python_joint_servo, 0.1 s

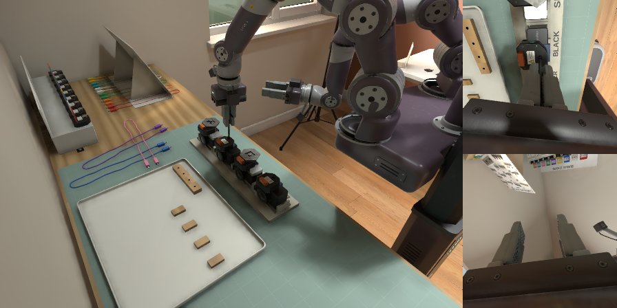R joints -39 43 42 95 1 -89 -1, 476 142 192, 79 61 -1, -61 79 -1, 50. L joints 26 21 28 97 0 34 141, 404 356 166, 0 0 -100, -22 -97 0, 8. Torso joints 766. Base. Camera -256 793 657, 65 -44 -62, -56 -83 0
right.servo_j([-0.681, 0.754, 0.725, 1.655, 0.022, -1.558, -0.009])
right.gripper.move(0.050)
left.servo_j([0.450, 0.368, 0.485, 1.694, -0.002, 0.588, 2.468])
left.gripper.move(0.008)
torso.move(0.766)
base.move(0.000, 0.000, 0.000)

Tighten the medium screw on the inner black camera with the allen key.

left.servo_j([0.449, 0.378, 0.491, 1.691, -0.006, 0.573, 2.471])
left.gripper.move(0.000)
